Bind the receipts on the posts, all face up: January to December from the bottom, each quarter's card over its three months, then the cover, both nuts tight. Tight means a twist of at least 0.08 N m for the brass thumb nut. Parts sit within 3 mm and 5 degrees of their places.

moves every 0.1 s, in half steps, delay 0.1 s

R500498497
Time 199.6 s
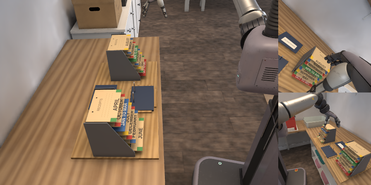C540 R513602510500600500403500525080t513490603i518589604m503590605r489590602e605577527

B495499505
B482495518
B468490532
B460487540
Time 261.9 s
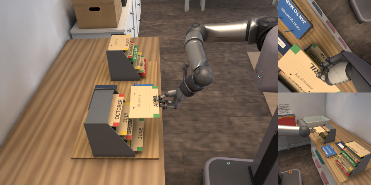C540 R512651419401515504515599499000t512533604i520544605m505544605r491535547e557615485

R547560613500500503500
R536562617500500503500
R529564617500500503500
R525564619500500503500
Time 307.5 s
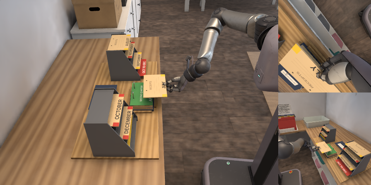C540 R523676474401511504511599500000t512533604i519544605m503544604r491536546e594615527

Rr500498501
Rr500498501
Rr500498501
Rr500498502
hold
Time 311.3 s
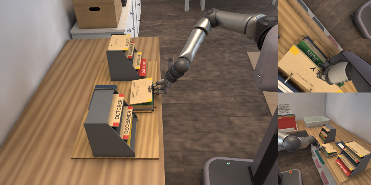C540 R506681475404529507528596495000t511533604i519544605m504545604r491532550e582613521

R546492498501502496500t500498500i500503500m500503500
R553488511501504488500t500497500i500504500m500504500
R547484531502508477500m500503500
R526476560501512468500t501498500i500504500r500501503
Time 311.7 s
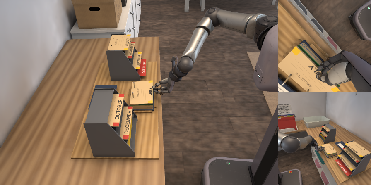C540 R510681475405530507529595495003t511530605i519546605m504547605r491532550e585613523

R503464588500514466500r500501504
R482450608498514472500i501502500m501501501r500501504
R467440617498512482500r500501503
R459432621498512489500t501500500
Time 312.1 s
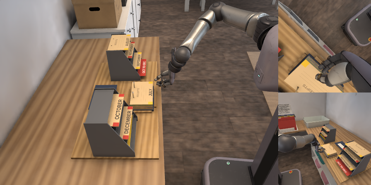C540 R514677487412546514545589493009t512528605i519551605m504550605r491533553e590607526

R454428622
R451426620498506499500
R448426620
R445428618500498503500
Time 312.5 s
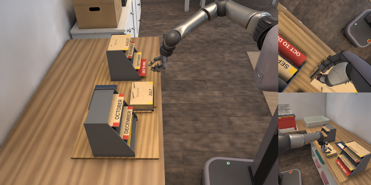C540 R507666507416550518549586490010t513528605i520551606m505551606r491533555e595603528

R442430618502492504500e492496497
R437434612502484504500
R432440604502478504500
R428452586502478501500
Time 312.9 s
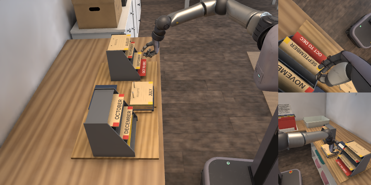C540 R497655525414549515548587491010t513528605i520551606m505551606r491533555e594601528

R429462567501480498500
R440476546501484498500
R454484526501490498500
R473492513
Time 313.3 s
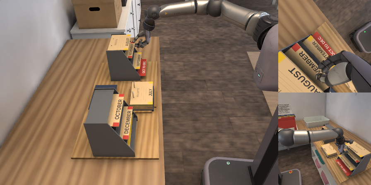C540 R486649537413550505550587497010t513528605i520551606m505551606r491533555e584601522

hold
hold
hold
hold
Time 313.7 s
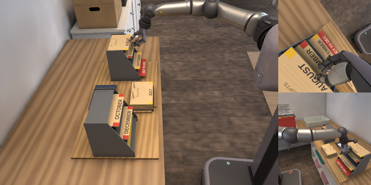C540 R482648539413550504550587498010t513528605i520551606m505551606r491533555e580601519

hold
hold
hold
R501496498
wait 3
R494496498500498500500
R487496498
R478496499
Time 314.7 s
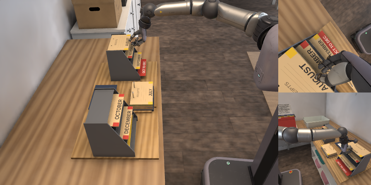C540 R482648539413550504550587498010t513528605i520551606m505551606r491533555e580601519

R475498497
hold
hold
hold
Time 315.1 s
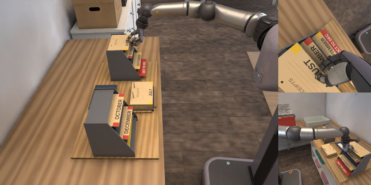C540 R478648539413550503550587498010t513528605i520551606m505551606r491533555e575602515

hold
hold
Rt500506500i500494500m500494500
hold
Rt500506500i500494500m500494500
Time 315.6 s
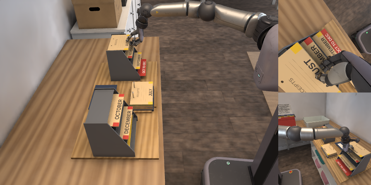C540 R478648539413550503550587498005t513530605i520548606m505548606r491533555e575602515

Rt500505498i499497498m500497498
Rt501514495i498494497m500494496r500501499
Rt503522490i498490495m499491494r500500497
R501498498t503523489i498489495m499489494
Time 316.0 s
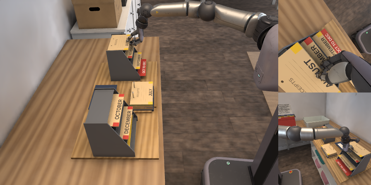C540 R478648539413550503550587498001t512532605i520546605m506546606r491534555e575602515

Rt503522490r500500498
R506498499500500503500r500500498
R517498497501500506500r500500498
R534498497501500513500r500500498
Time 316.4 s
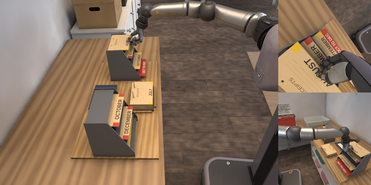C540 R478648539413549503549587498000t513534604i520546605m507546605r491534551e575602515

R554498497502500521500
R574500497501500530500m498489494r500501498
R593498493502500538500
R610498488501500540500
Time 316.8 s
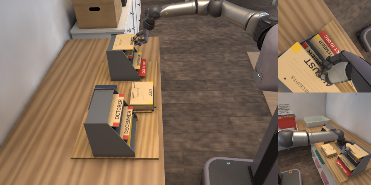C540 R484648540409541504541591499000t513534604i520546605m507546605r491534549e587602524

R625500484500498537500r500501499
R629504472501498530500
R627514454501498523500
R610526429501498516500
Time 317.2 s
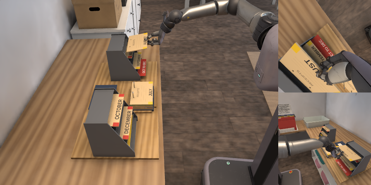C540 R505648538402520504520598499000t513533604i520544604m508544604r491535548e612604533

R589536407500498510500
R566548392i498492497r500501499
R545554382499500504500
R532560377499500504500
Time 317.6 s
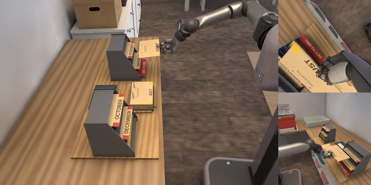C540 R519654525401515504515599500000t513533604i520544605m508544604r491536547e629607534

R521562375
R514562375499498504500
R508562375t503522489
R505560373
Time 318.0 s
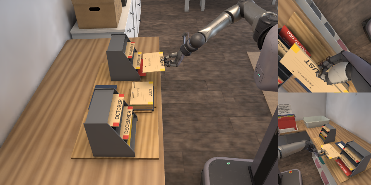C540 R523662508401513504513599500000t513533604i521544605m508544604r491536547e624608534

R502556371499500504500e393524487
R498548376e392534479
R497536387e397532472
R497524404e412528471
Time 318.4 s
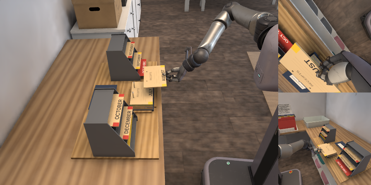C540 R523672488401511504511599500000t513533604i521544605m508544604r491536547e608611533

R498516424e432520475
R497508449e454518479
R497504470
hold
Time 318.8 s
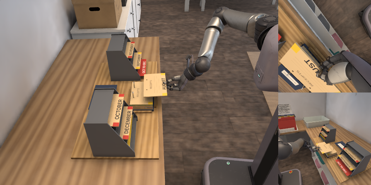C540 R523675474401511504511599499000t513533604i521544605m508544604r491536547e596615528

hold
hold
R501498498
Rt504523489m497490495r500498501
hold
